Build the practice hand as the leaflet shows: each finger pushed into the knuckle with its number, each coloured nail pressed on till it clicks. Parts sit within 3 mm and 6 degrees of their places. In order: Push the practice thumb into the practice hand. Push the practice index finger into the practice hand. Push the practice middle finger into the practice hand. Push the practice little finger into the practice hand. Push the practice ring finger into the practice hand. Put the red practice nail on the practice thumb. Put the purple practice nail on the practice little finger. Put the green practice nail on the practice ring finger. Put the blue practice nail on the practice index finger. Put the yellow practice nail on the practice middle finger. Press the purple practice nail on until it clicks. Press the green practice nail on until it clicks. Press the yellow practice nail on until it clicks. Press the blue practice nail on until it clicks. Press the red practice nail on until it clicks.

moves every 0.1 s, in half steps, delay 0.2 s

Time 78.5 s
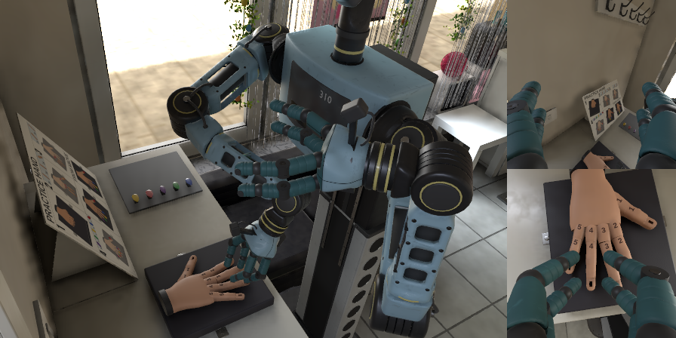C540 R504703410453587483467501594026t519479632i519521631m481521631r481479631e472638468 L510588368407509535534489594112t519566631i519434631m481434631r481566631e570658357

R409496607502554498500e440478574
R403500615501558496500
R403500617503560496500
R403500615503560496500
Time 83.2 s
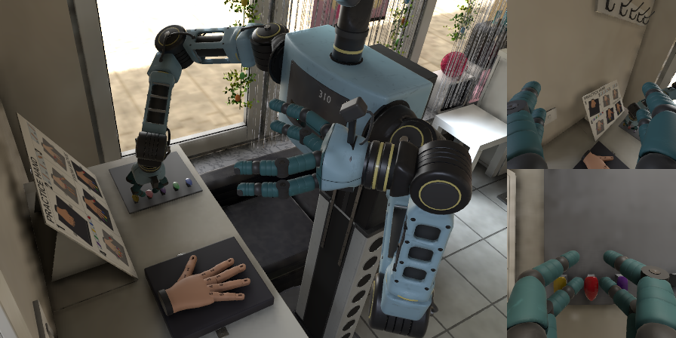C540 R438716489480591537588500548026t519479632i519521631m481516632r481483632e457633537 L509588369407510535534489594112t519566631i519434631m481434631r481566631e570658357

Rm500491497r500507498
Rm500492497
hold
hold
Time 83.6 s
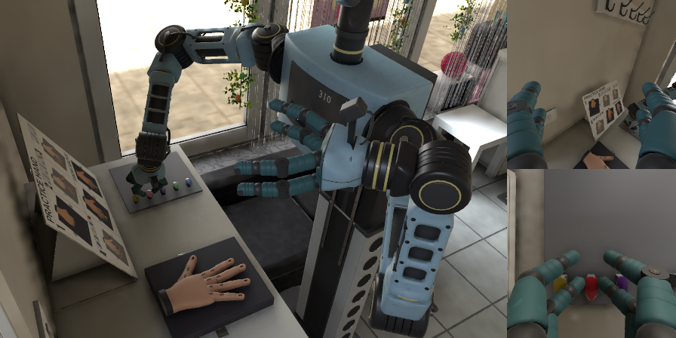C540 R438716489480591537588500548026t519479632i519521631m481514632r481484632e457633537 L509588369407510535534489594112t519566631i519434631m481434631r481566631e570658357

R500492500
R502484500
R502468500
R502456502
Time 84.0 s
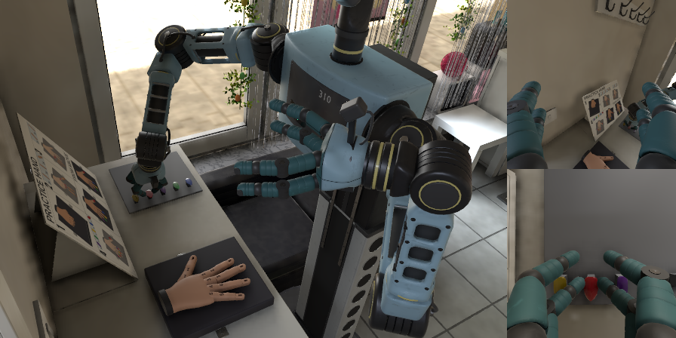C540 R438716489480591537588500548026t519479632i519521631m481514632r481484632e457633538 L509588369407510535534489594112t519566631i519434631m481434631r481566631e570658357

R500452500
R502456502
R502470500
hold
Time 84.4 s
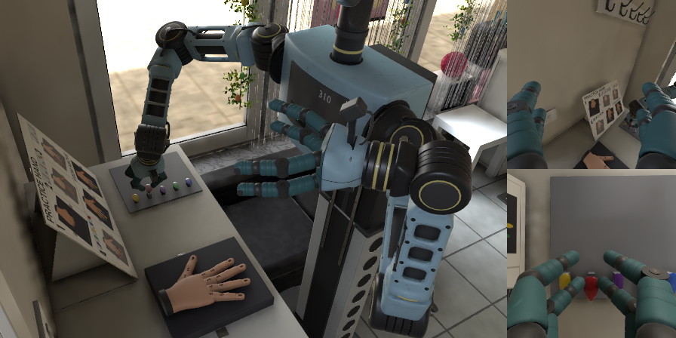C540 R438709489480591536588500548026t519479632i519521631m481514632r481484632e458630540 L509588369407510535534489594112t519566631i519434631m481434631r481566631e570658357

hold
hold
hold
R502484500
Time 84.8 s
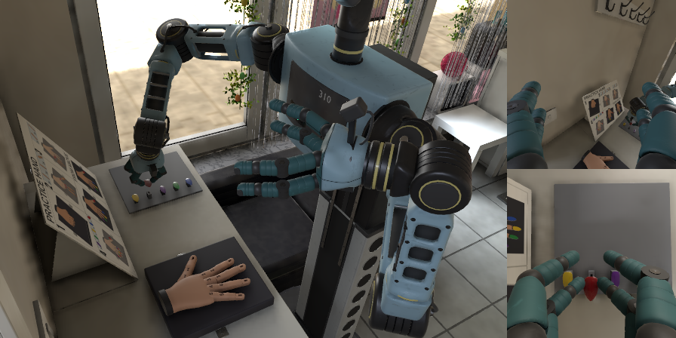C540 R438706489480591537588500548026t519479632i519521631m481514632r481484632e458630540 L509588369407510535534489594112t519566631i519434631m481434631r481566631e570658357

R504472499500496500500
R511468481500478500500
R520476463500456500500
R531486442500436502500e488494472
R537494431500426500500
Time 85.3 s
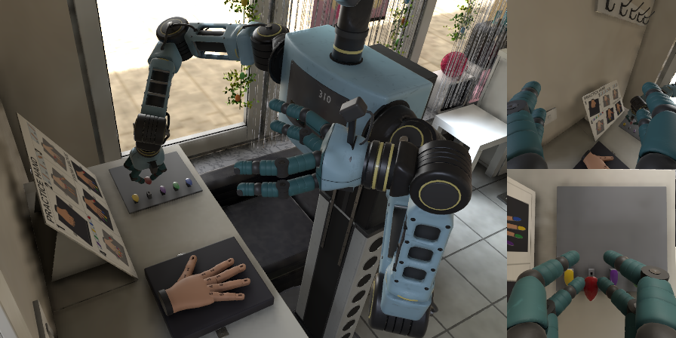C540 R439703487478591535584500554026t519479632i519521631m481514632r481484632e458628540 L509588369407510535534489594112t519566631i519434631m481434631r481566631e570658357

R540496425500420500500
R542498424500416500500
R542500424500416500500
R544500424500416500500
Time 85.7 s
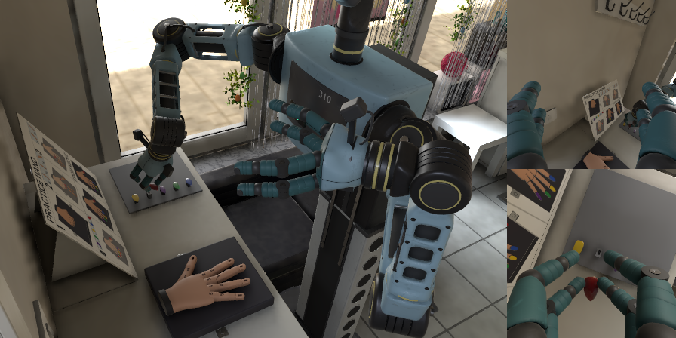C540 R444701475465591523554500584026t519479632i519521631m481514632r481484632e455628534 L509588369407510535534489594112t519566631i519434631m481434631r481566631e570658357

R544498422498416500500
R546498422498416500500e491494468
R546498422498414500500e493494469
R546498422498414500500e493490469
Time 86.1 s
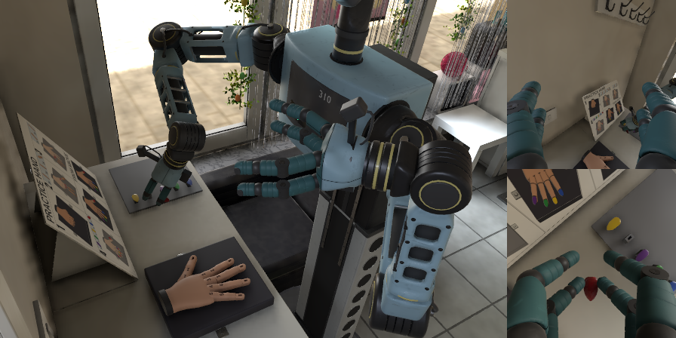C540 R451702462458591504508499600026t519479632i519521631m481514632r481484632e454628529 L509588369407510535534489594112t519566631i519434631m481434631r481566631e570658357

R548498422498414500500
R548498422498416500500
R550500423498416500500
R550500423498416500500
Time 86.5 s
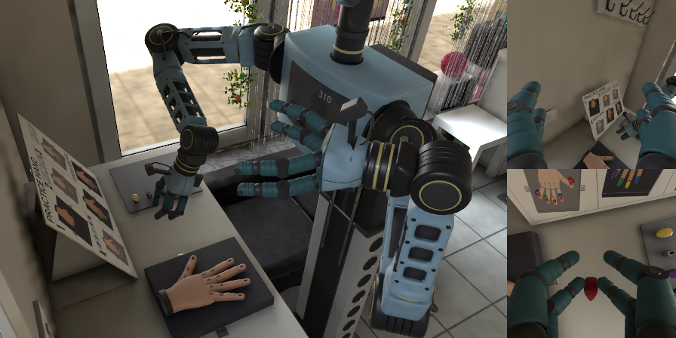C540 R459701448461591484459499591026t519479632i519521631m481514632r481484632e453627523 L509588369407510535534489594112t519566631i519434631m481434631r481566631e570658358

R550498425498416498500
R550498425498416498500e497486457
R550498427498416498500e497482455
R549502433498422500500e497482455
